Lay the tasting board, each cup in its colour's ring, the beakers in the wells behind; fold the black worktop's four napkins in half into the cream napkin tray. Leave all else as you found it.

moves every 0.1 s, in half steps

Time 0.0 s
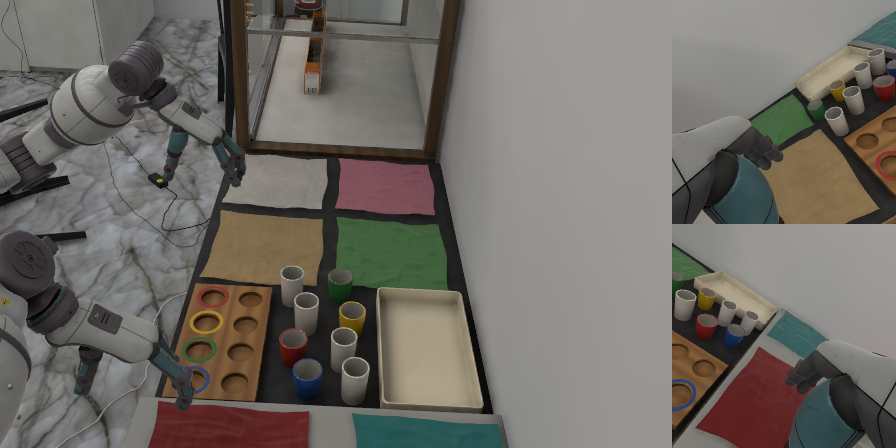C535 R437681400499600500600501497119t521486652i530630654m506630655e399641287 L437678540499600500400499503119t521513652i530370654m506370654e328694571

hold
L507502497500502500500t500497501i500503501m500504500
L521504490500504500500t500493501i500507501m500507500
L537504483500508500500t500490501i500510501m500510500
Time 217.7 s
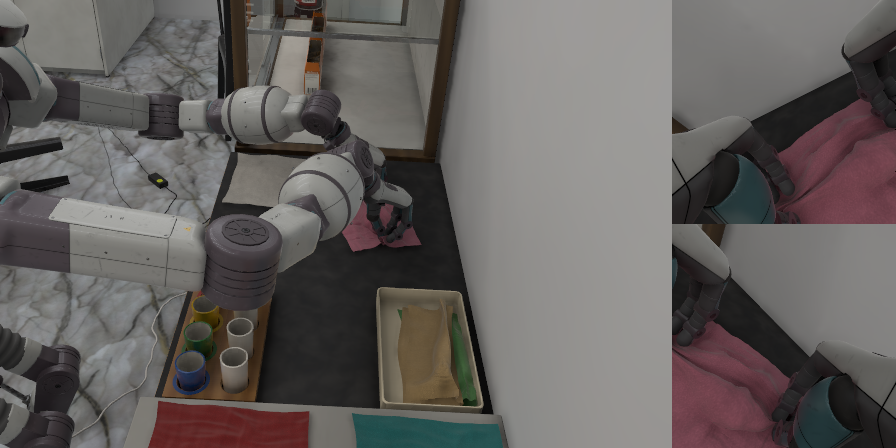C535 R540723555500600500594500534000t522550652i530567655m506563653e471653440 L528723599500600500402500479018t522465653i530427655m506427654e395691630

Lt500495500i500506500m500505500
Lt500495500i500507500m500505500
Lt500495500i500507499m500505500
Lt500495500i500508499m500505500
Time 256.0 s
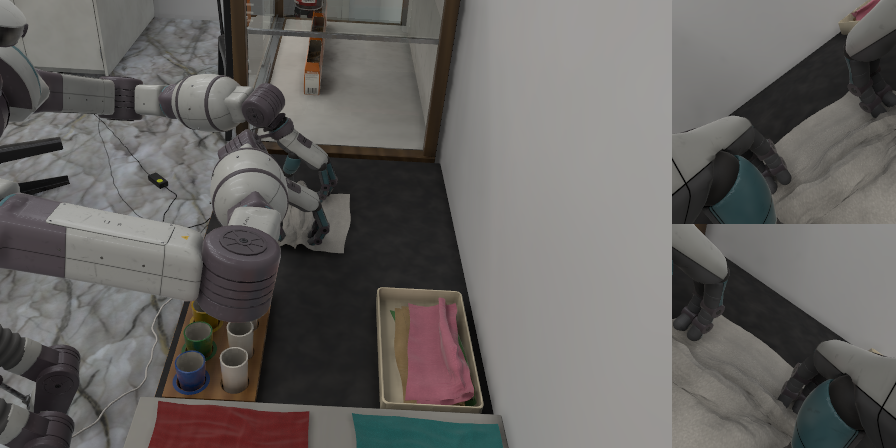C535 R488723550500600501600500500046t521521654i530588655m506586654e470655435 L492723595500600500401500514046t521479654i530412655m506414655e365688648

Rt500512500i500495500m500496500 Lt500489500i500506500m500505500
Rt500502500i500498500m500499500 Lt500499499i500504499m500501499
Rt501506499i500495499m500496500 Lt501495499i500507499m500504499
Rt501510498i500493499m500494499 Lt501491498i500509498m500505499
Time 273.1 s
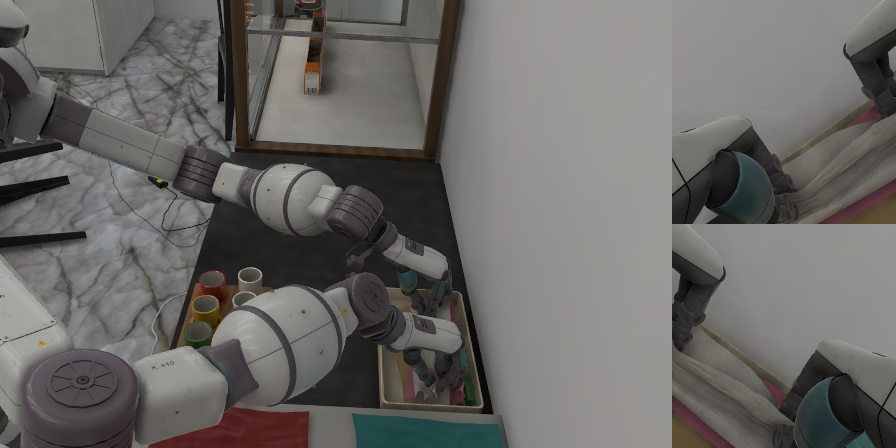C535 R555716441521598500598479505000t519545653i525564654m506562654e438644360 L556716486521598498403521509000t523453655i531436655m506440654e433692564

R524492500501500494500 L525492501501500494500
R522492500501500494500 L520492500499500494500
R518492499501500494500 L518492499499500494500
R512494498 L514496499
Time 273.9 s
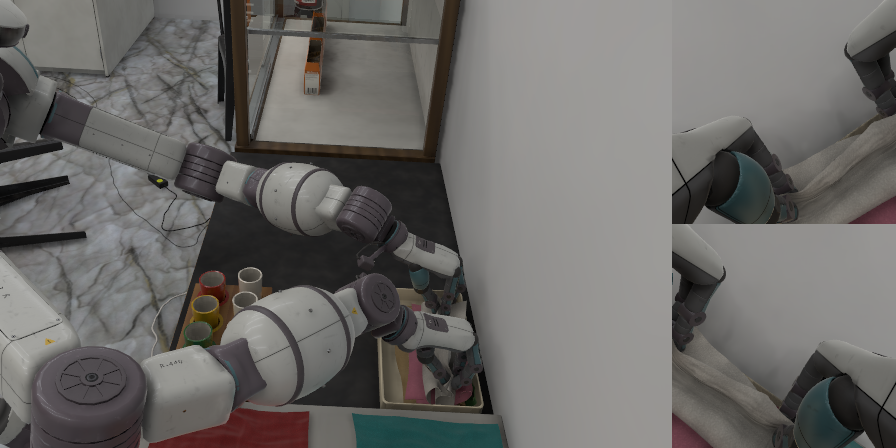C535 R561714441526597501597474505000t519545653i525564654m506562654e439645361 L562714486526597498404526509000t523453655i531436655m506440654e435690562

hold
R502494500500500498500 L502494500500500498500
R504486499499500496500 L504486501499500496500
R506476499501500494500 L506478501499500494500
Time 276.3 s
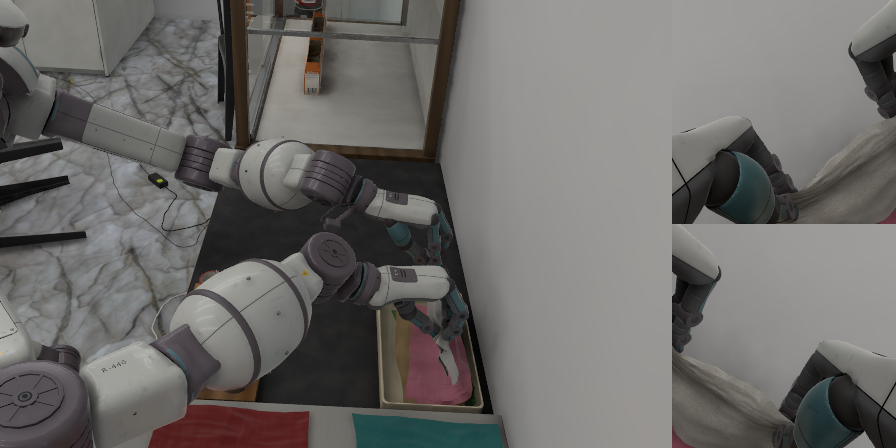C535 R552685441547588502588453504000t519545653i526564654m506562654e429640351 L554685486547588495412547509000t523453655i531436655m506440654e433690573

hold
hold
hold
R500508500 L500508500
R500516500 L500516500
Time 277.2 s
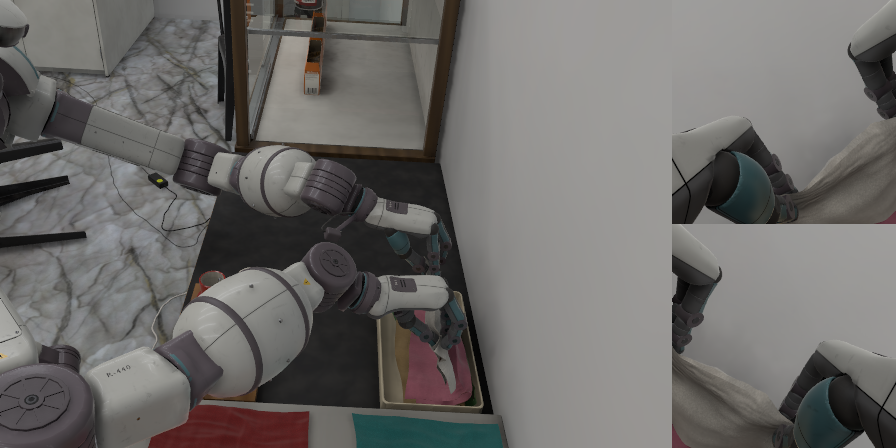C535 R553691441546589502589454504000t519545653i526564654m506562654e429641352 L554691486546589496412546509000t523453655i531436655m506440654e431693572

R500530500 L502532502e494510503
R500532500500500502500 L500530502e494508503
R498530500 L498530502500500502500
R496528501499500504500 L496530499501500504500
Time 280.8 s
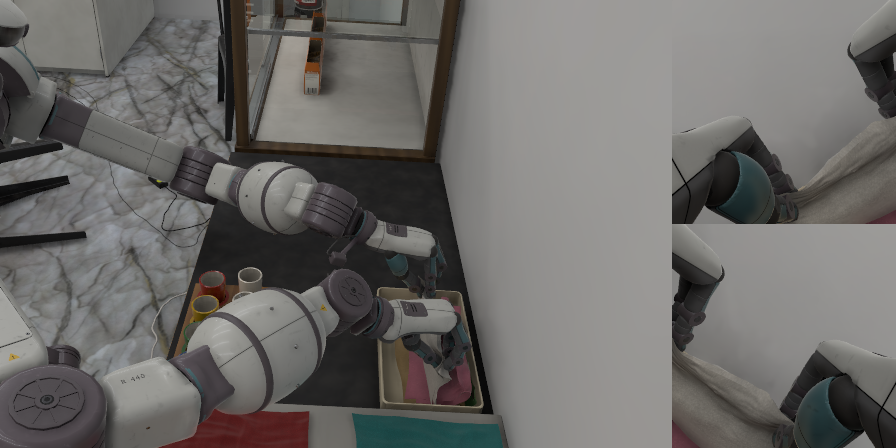C535 R555703441539592505591460512000t519545653i526564654m506562654e431644353 L553703486540591500409540500000t523453655i531436655m506440654e431695568

R512492500e502494502 L506494501499498496500
R510492500e502498502 L506496501
hold
L500500500
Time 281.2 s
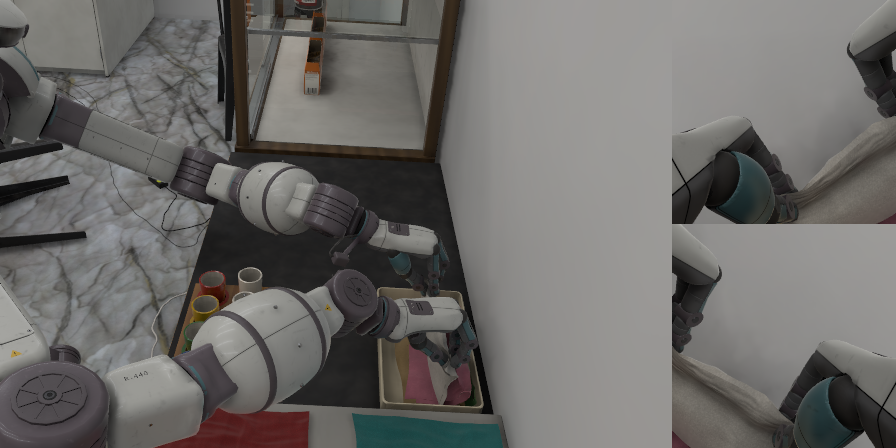C535 R558702441541591506590458513000t519545653i526564654m506562654e432643354 L554702486542591500409542499000t523453655i531436655m506440654e431695568

hold
hold
R498494500502500498500 L500494500
R496488499501502496500 L500488500500502498500
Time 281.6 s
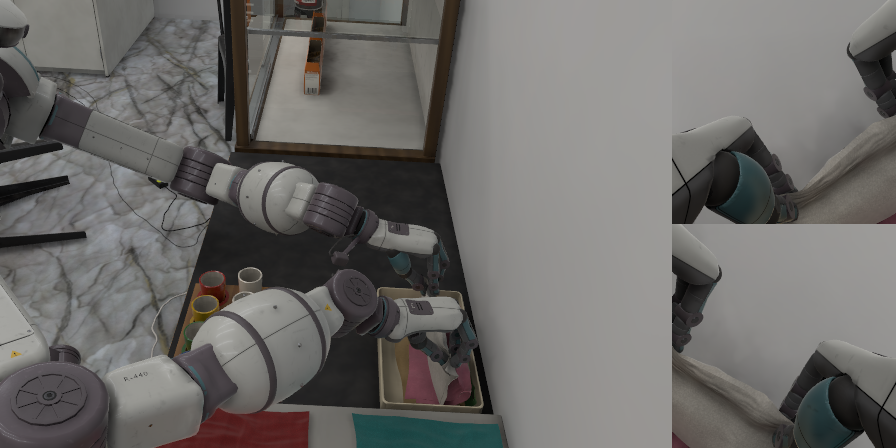C535 R558701441542591506590458513000t519545653i526564654m506562654e431643354 L554701486542591500409542499000t523453655i531436655m506440654e431695568

R494482499501504496500 L500482500501504496500
R492480500501504496500 L500480502501506494500
R494480499499504496500 L500480502
R494484501499504496500 L500484502499504496500
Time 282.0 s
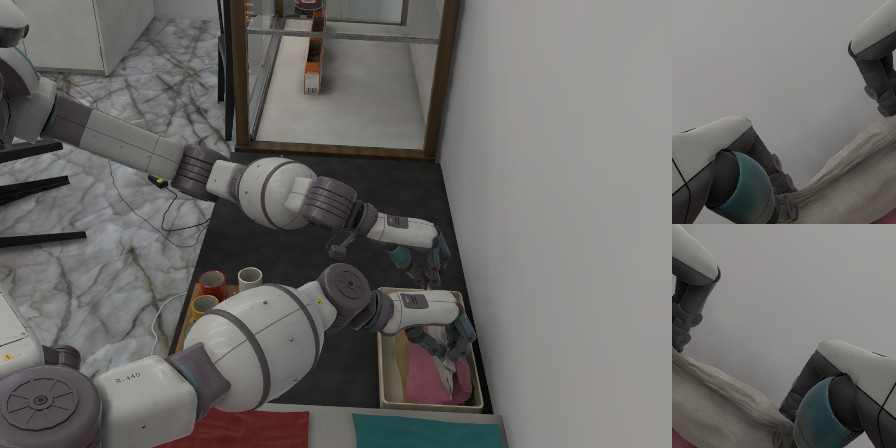C535 R557697441545589505589455510000t519545653i526564654m506562654e430643352 L555697487545589499411545502000t523453655i531436655m506440654e431694569

R496486501499504496500 L502486500
R498490500 L502490502500502498500
L500494500500502498500
hold
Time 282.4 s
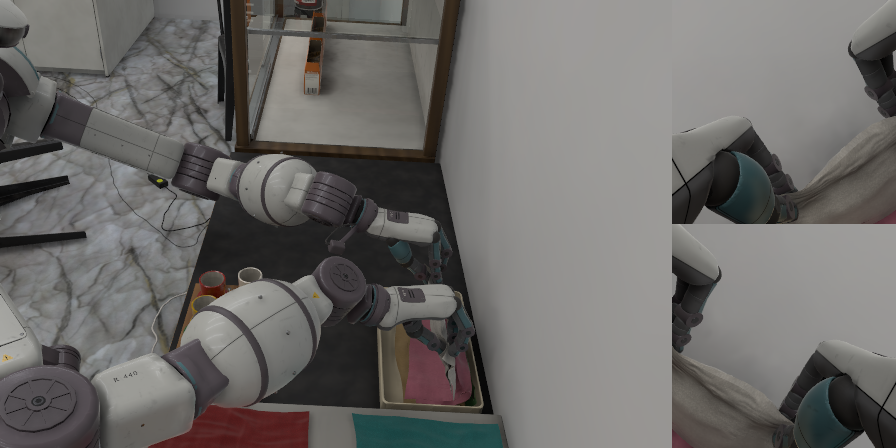C535 R556695441547588504588453509000t519545653i526564654m506562654e430643352 L555695487547588498412547504000t523453655i531436655m506440654e431694570

hold
hold
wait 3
R498508498 L500506500
R498514498500500502500 L500514500500500502500
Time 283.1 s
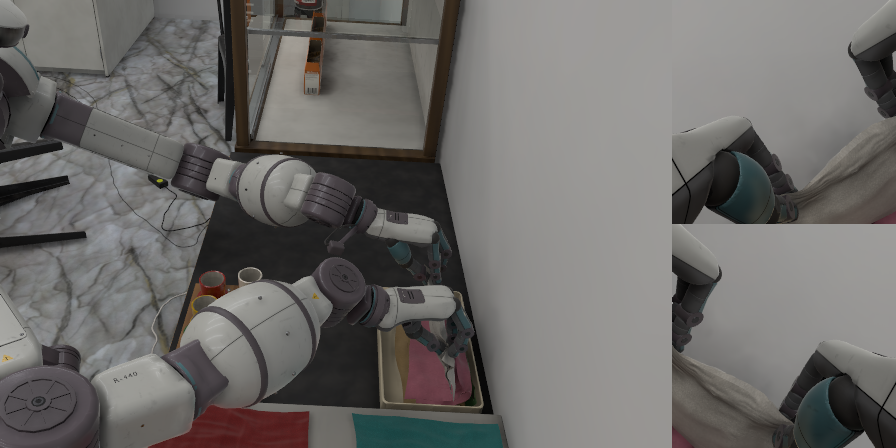C535 R556696441546588504588453509000t519545653i526564654m506562654e430643352 L555696487547588498412547504000t523453655i531436655m506440654e431694570

R498522500501500504500 L498522500501500504500e498500502
R498524500501500504500 L498524500501500506500
R498526500499500504500 L498526500
R498524498499500506500 L498526500499500504500
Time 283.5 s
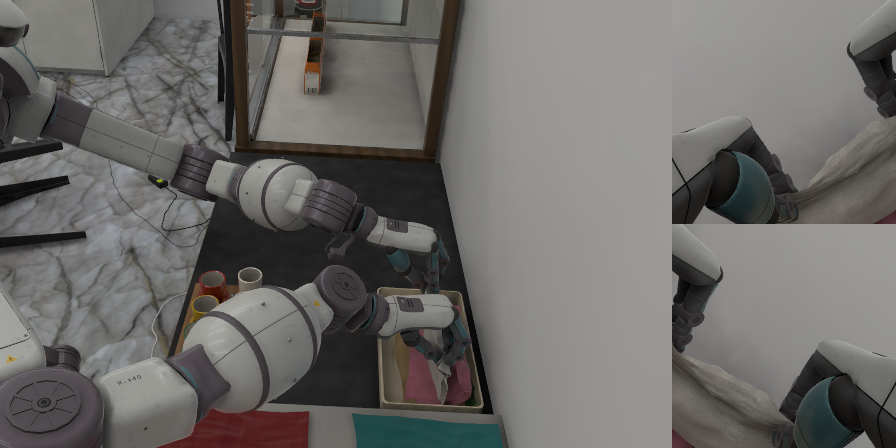C535 R555701441543590504590456509000t519545653i526564654m506562654e430644353 L554701486544590498410544504000t523453655i531436655m506440654e430695570

R498524498499500506500e507498507 L496526501499500506500
R496524499499500504500e502498502 L496524501499500506500
R492524501499502506500e502500502 L494524501501500506500
R490524500500502508500e502500502 L492524500501500508500
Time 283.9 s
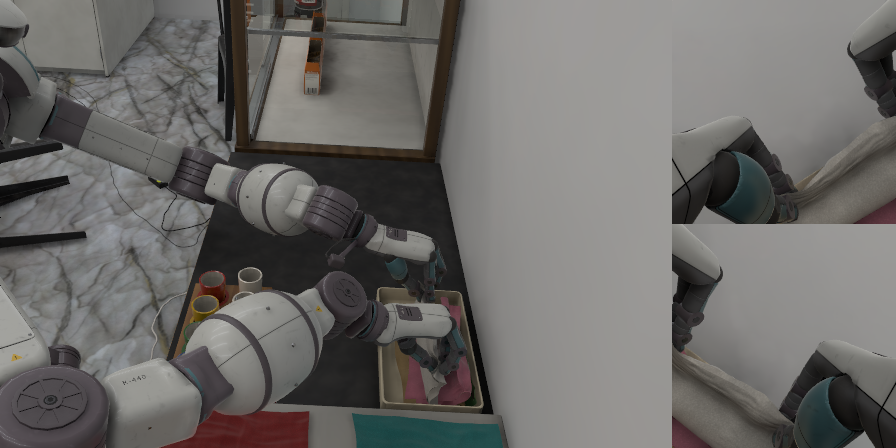C535 R554706441539592503592461509000t519545653i526564654m506562654e431644354 L553706487540592498408540504000t523453655i531436655m506440654e430697570

R488520500500502508500 L490520500501502508500
R486520501500502508500 L488520500500502508500
R484518501500502508500 L486518503500502508500
R484516501500500508500 L486516501500502510500
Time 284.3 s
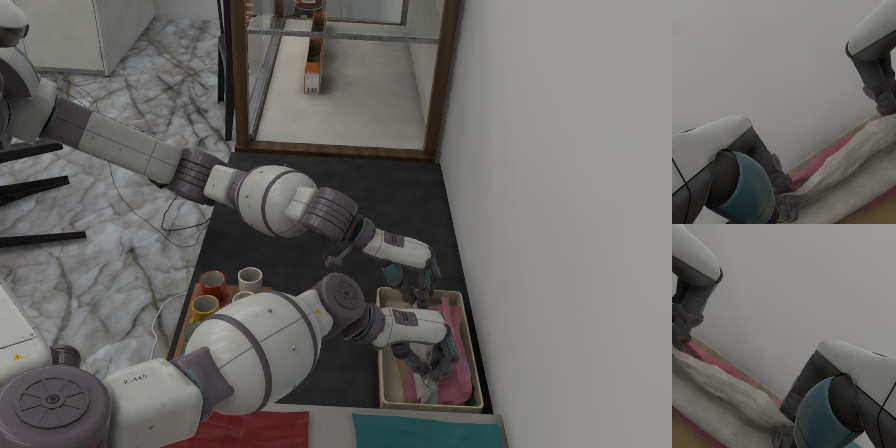C535 R550710441534594502594466507000t519545653i525564654m506562654e431644354 L550711487534594498406534506000t523453655i531436655m506440654e429698570

R486516501500500508500 L488514500502502510500
R486514499500502508500 L488512500502502510500
R486512499500502510500 L488512500500500508500
R486510501500502510500 L488510502500500508500
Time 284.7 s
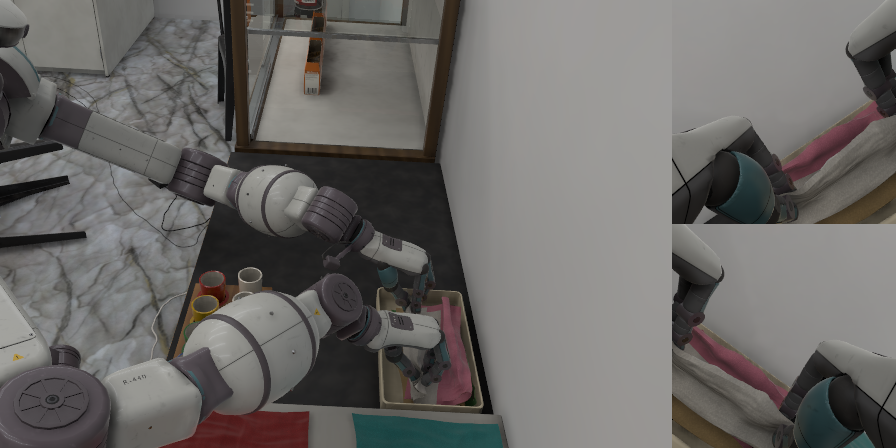C535 R547713441528596502596472507000t519545653i525564654m506562654e431644354 L547714487528596498404528506000t523453655i531436655m506440654e429698570

R488508500500502508500 L488510502501502508500
R488508500497500507500 L490508502501502508500
R490508500499500506500 L492508500
R492506501 L496504501501500504500e503494504
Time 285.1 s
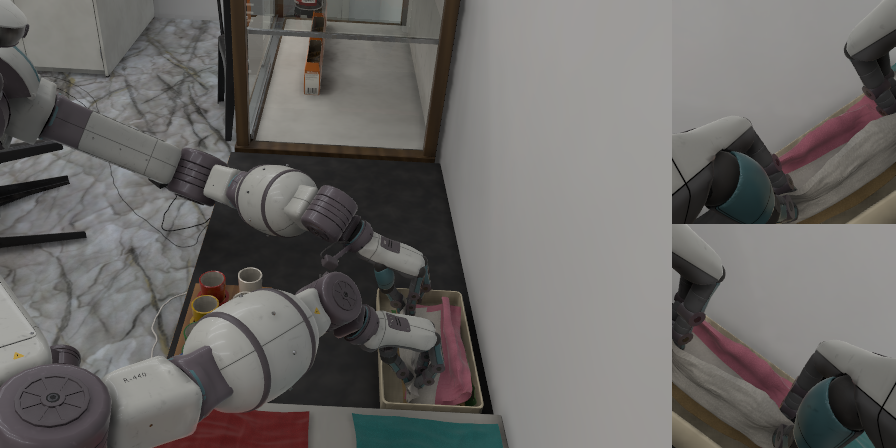C535 R544715441523597501597477506000t519545653i525564654m506562654e431644354 L545715487524597498403524508000t523452655i531436655m506440654e429698570

L498504500
hold
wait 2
Lt502468487m501507496
Rt504517494i503490495m500500498 Lt501479492i498508497m500499498
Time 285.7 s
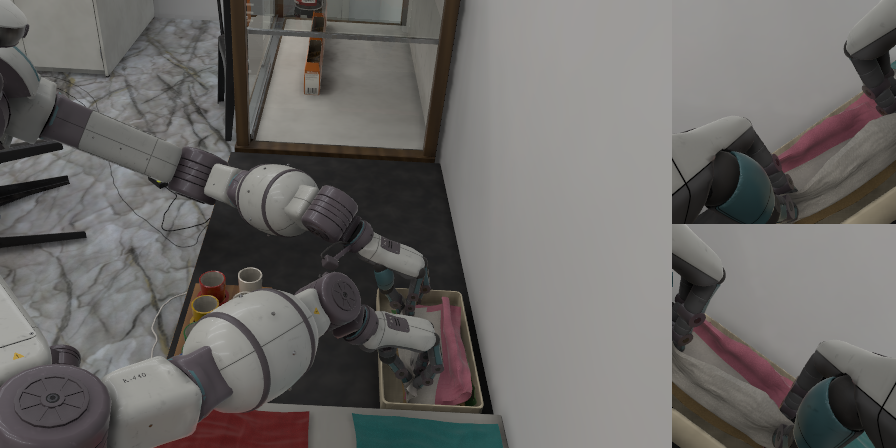C535 R544715441523597501597477506000t519545653i526564654m506562654e431644354 L545716487523597498403523508000t523452655i531436655m506439654e429697571

Rt503500499i503506500m500513501 Lt499500497i498494499m500488500
Rt502487501i503517501m500519501 Lt499514499i499483501m500484501
Rt501484501i502517500m500515500 Lt500518500i500481499m500479502
Ri502515500m500511500 Li500485499m500486501
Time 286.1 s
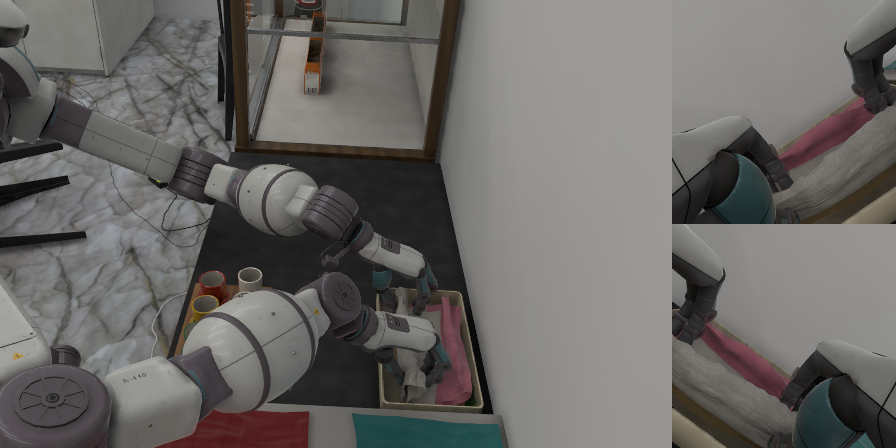C535 R544715441523597501597477506026t522534653i529581654m506580654e431644354 L545716487523597499403523508027t522466654i530419655m506419655e429697571

Ri501506500 Lt500506500m500493500
Rt500499500 Li500498500
hold
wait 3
R500496500498500502500t500496500i500504500m500504500 L500496500t500503500i500497500m500497500
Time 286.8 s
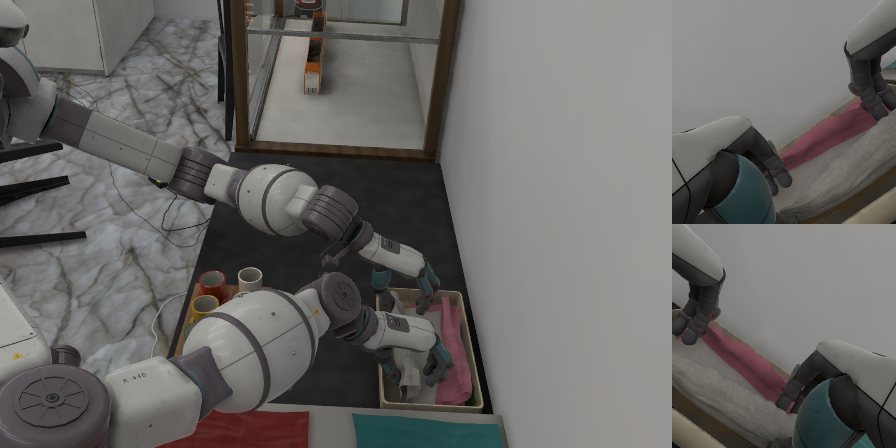C535 R544715441523597501597477506033t522531653i530585655m506585654e431644354 L545716487523597499403523508034t522469653i530415655m506415655e429697571

R500494500499500504500t500493500i500507500m500507500 L500492500500500502500t500506500i500494500m500494500
R500488500t500490500i500510500m500510500 L500488500499500504500t500509500i500491500m500491500
R500486500501502504500t500492500i500508500m500508500 L500486500499502506500t500509500i500492500m500492500
R498482500499502506500 L500482500501502506500
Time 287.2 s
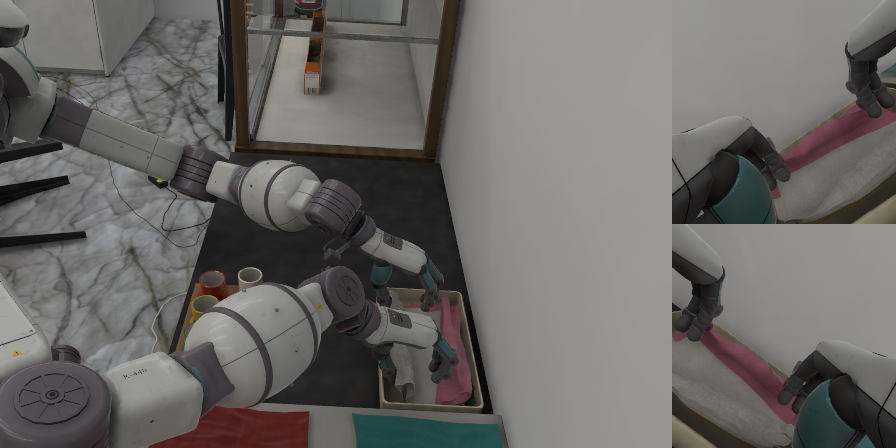C535 R544713441520598501598480505053t521521653i530595655m506595654e432643354 L545713487519598498402520508053t522479653i530405655m506405655e430696570

R498478500500500508500 L500478500501500508500
R498474500500500508500e505480503 L500476500501500508500t500501500
R498474498499502506500 L500472498501502506500
R498472500499502504500 L500472500501502504500
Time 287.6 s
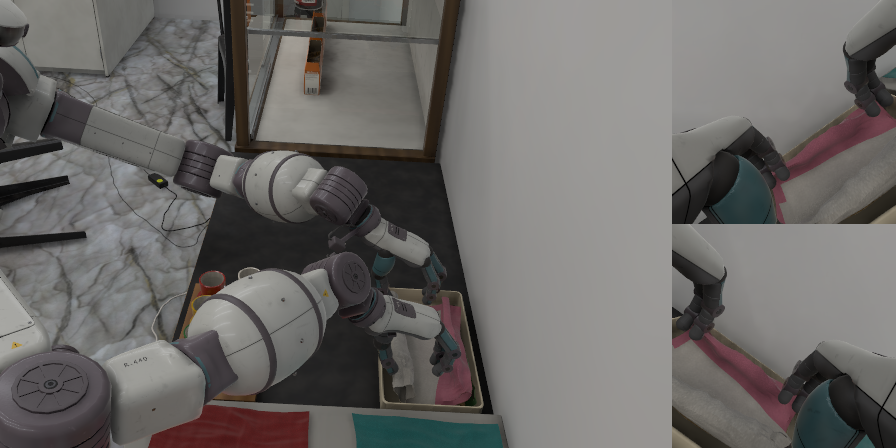C535 R543708441515599500599485505055t521520653i530596655m506596654e433640354 L544707487515599499402515509056t521480653i530404655m506404655e433691569

R498474500499500504500 L498474500499500504500
R500472500501500504500 L500474500501500504500
R500474500501500504500 L500474500501500504500
R500478500 L500476500
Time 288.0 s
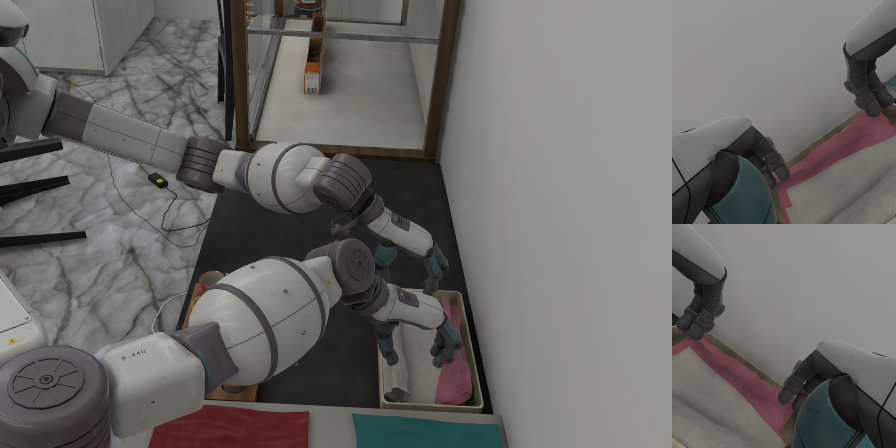C535 R543702441512599500599488505055t521520653i530596655m506596654e433638355 L544702487512599499401512509056t521480653i530404655m506404655e434688568

R498482500498500502500 L498482500500500502500
R498484500 L500486500500500502500
R500488500500502502500 L500488500
R500494500 L500492500e505488503
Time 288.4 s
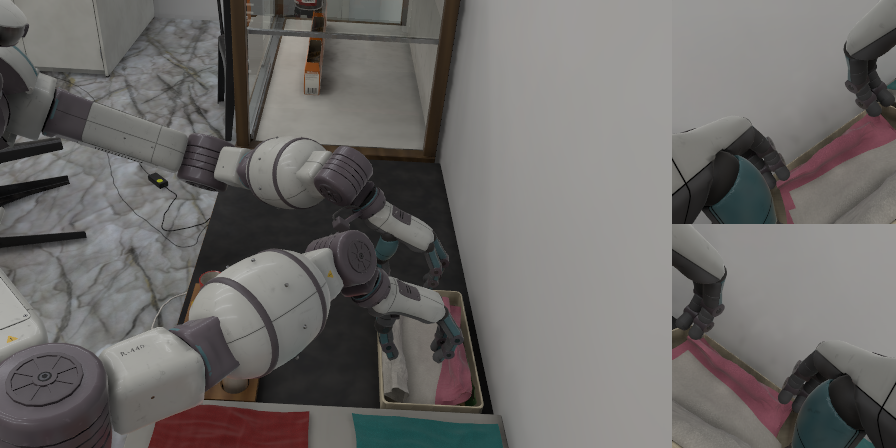C535 R543699441511599500599489504055t521520653i530596655m506596654e433637355 L544699487511599499401511509056t521480653i530404655m506404655e435686568

hold
hold
hold
hold
hold
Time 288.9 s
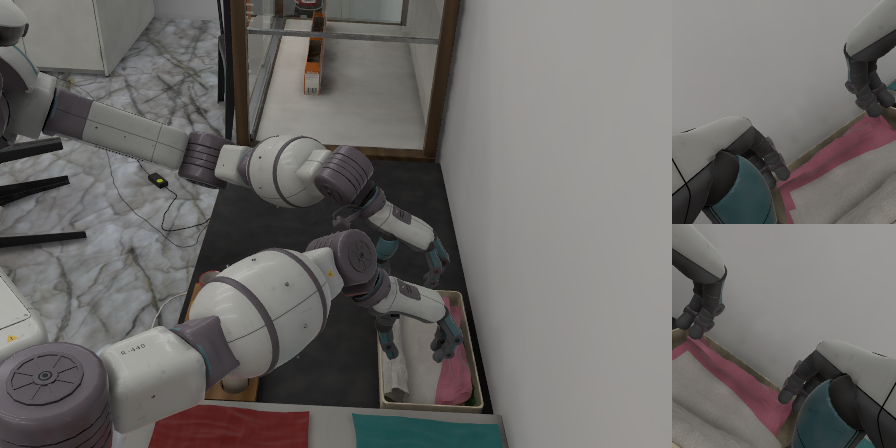C535 R543699441511599500599489504055t521520653i530596655m506596654e433637355 L544699487511599499401511509056t521480653i530404655m506404655e436685568

R495486497t500497500i500503500m500503500 L494488499t500503500i500497500m500497500
R489470496t500493500i500506500m500506500 L488472500t500506500i500493500m500493500
R482454493500500498500t500490500i500509500m500509500 L482454501t500509500i500490500m500490500
R474444493500500498500t500489500i500510500m500510500e481480483 L478444502500500498500t500510500i500489500m500489500
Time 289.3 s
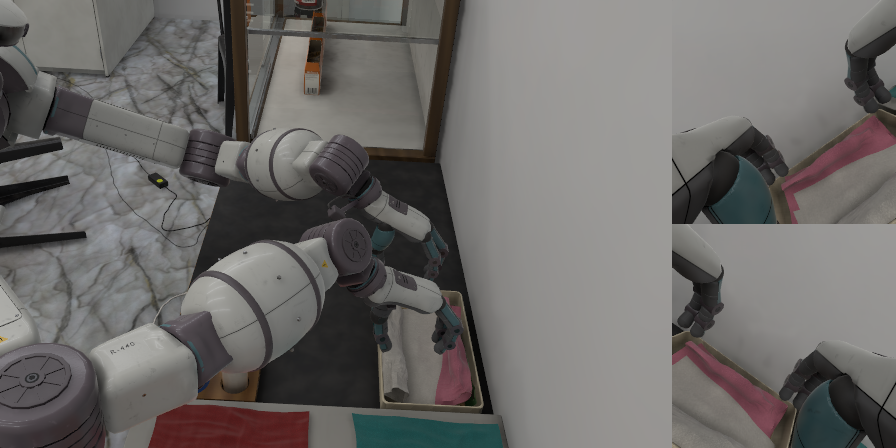C535 R540692440512599500599488504071t521512653i530604655m506604654e431635353 L541692487511599499401511509072t521488653i530396655m506396655e436684569

R468430490500500498500t500489500i500511500m500511500e476474480 L470428502499500496500t500511500i500490500m500489500
R463418487501500496500t500489500i500511500m500511500e469478475 L464418501t500511500i500490500m500490500
R458416483t500489500i500510500m500511500e464480472 L457414500500500498500t500511500i500490500m500490500
R454416482500500498500t500489500i499510500m500511500e467480476 L453414501502500498500t500511500i500489500m500489500
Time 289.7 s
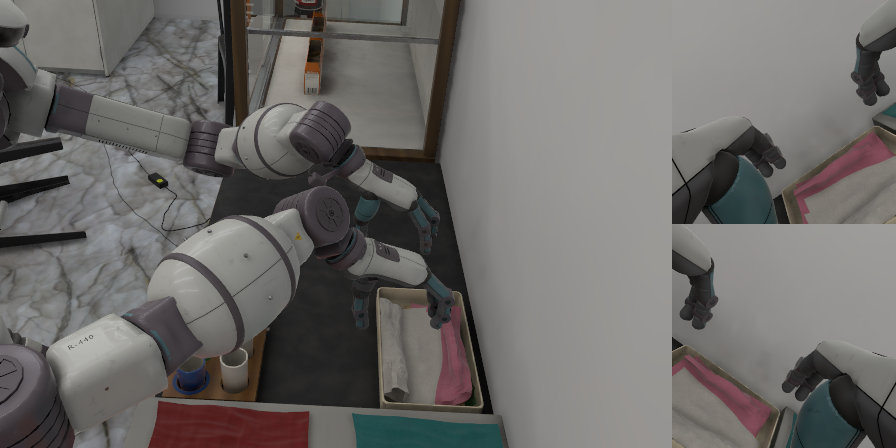C535 R533677438514599501599486504096t521500653i530617655m506616654e425631348 L534678487514599498401514509096t521500653i530384655m506384655e438680572

R452416483499500496500t500491500i499509500m500510500e467482476 L451414501501500496500t500511500i500491500m500489500
R450420481t500490499i500510499m500510500e463486476 L449418501499498496500t500510498i500491498m500490499e512452522
R447420479500502498500e463486476 L449420499m500493500e515418546
R445420480500502498500e465486478 L447420500500498498500e513388561
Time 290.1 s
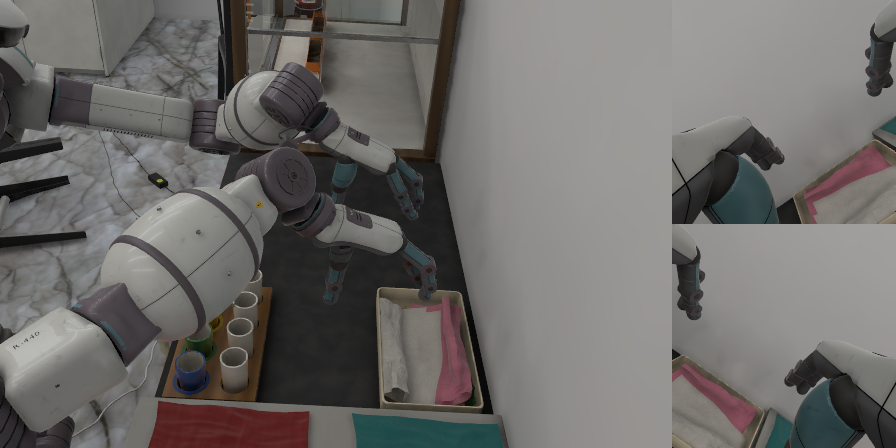C535 R521658433517598500598483503119t521487652i530628654m506629654e416627342 L522658487518598499402518508119t521513652i530375655m506370655e440669578

R445422480500502498500 L447420502500498498500m500499500e509378559
R447422479500502498500 L447420502500498498500e503388550
R450426481500502498500 L449426501e499398539
R456432482500502498500 L455432500500500500500e499418525
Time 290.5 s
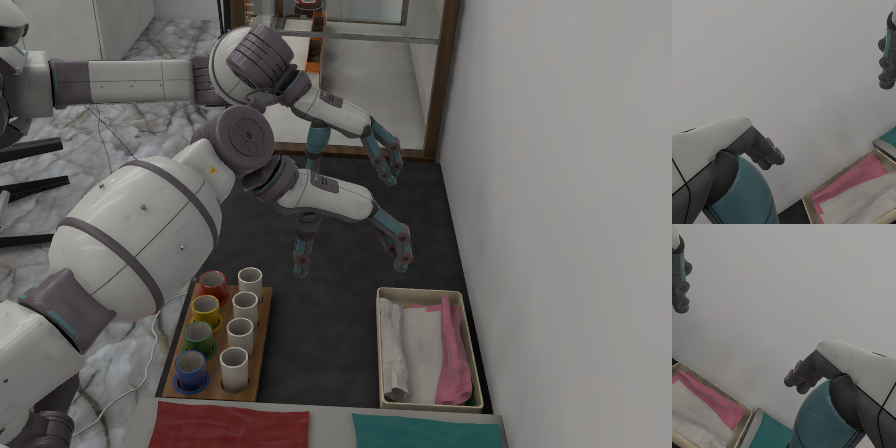C535 R510641429520598500598480502119t521486652i530628654m506630654e409625338 L511641488520598499402520507119t521514652i530376655m506370654e441645588

R463444485 L464442501500500500500e498444513
R469456487500502500500 L470454502500498500500e496450513
R480466492 L480466502e496452511
R487478494500500500500 L486480501500500500500e494464513
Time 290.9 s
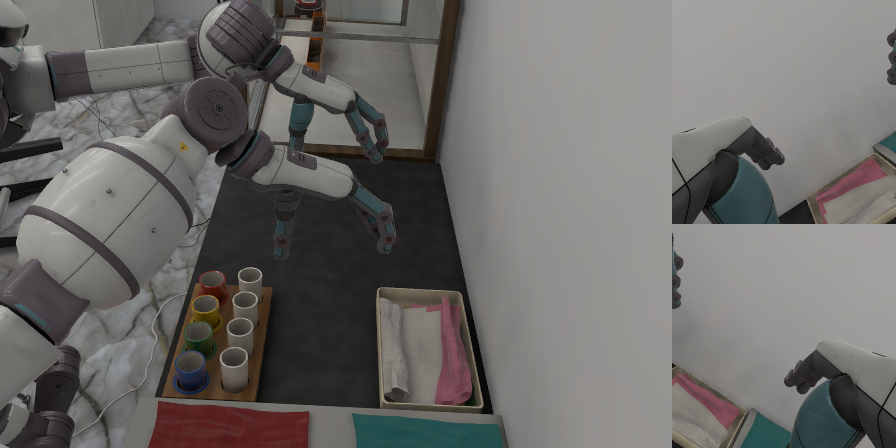C535 R504633427521598500598479501119t521486652i530628654m506630654e406624337 L506633488521598499402521506119t521514651i530376655m506370654e440633591

R493488497 L494490499e497482507
Le498490502
hold
hold
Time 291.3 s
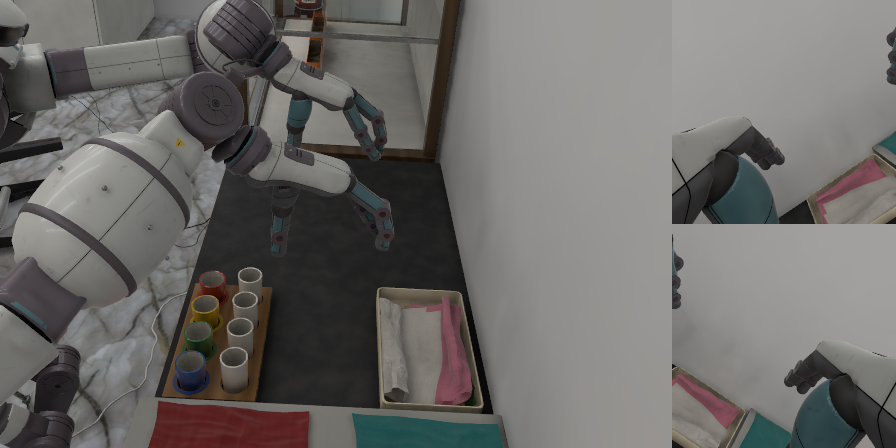C535 R503631426521598500598479501119t521486652i530628654m506630654e405624336 L505632488521598499402521506119t521514651i530376655m506370654e440630592

hold
hold
hold
hold
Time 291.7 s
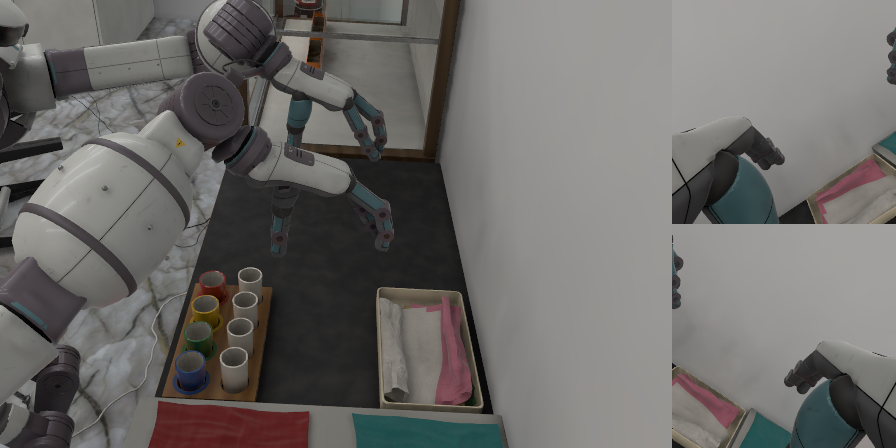C535 R503631426521598500598479501119t521486652i530628654m506630654e405624336 L505632488521598499402521506119t521514651i530376655m506370654e440630592

hold
hold
hold
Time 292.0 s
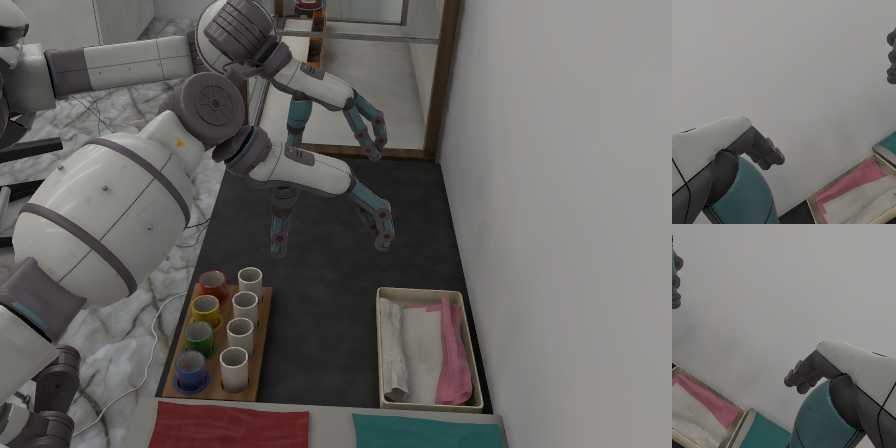C535 R503631426521598500598479501119t521486652i530628654m506630654e405624336 L505632488521598499402521506119t521514651i530376655m506370654e440631592

hold
hold
hold
hold
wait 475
done
